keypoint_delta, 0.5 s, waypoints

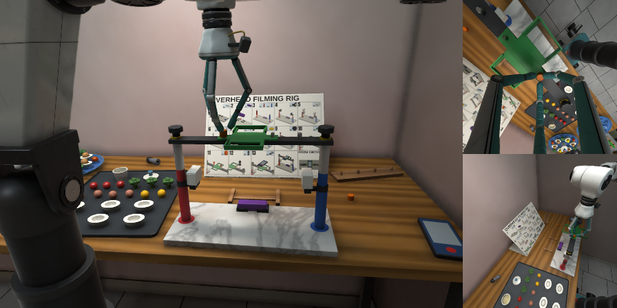R -27 177 655, 0 100 -1, -98 0 -17, 17, tips 0 -16 199, 12 7 200, -13 7 200. Base. Camera 1253, -2 35 93, 100 5 0

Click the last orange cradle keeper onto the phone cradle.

R572483558527501505474501495t500487500i513506500m488506500 B500500500
